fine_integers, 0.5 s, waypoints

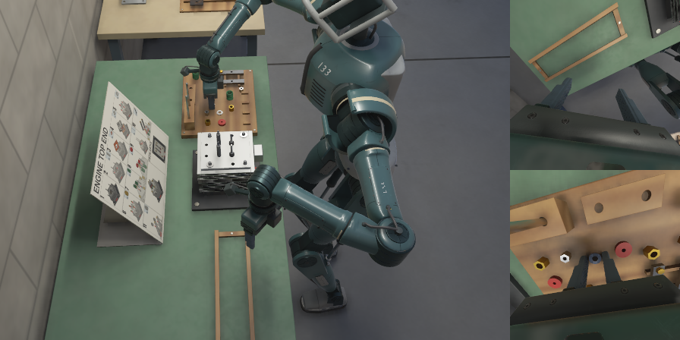R 431 -267 12, 0 0 -100, 0 -100 0, 27. L 300 396 212, 0 -1 -100, -66 -75 1, 82. Base. Camera 367 1119 1382, -4 -62 -79, -100 6 1
43093,-26701,1200,31415,47,6,2687,29981,39559,21157,29342,-11006,63,8188,0,0,0

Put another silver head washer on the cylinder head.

43114,-26700,1101,31415,54,-10,1840,30015,39543,21144,29342,-11006,60,8188,0,1,0
